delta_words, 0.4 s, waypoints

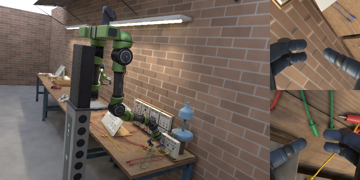R 269 765 1590, 3 98 17, -93 -4 38, 25, tips 0 -21 129, 12 20 130, -12 21 131. L -233 388 2171, 64 66 39, -77 55 33, 24, tips 0 21 130, 12 -20 131, -12 -20 131. Base. Camera 808, 2 19 98, 99 -13 0

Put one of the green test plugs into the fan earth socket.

R left 1 down 42 away 1 tipaway 1 cw 6 tipleft 3t500499500i500500500m500500501 L right 0 tipaway 0 open 1t500500500i500500500m500500500
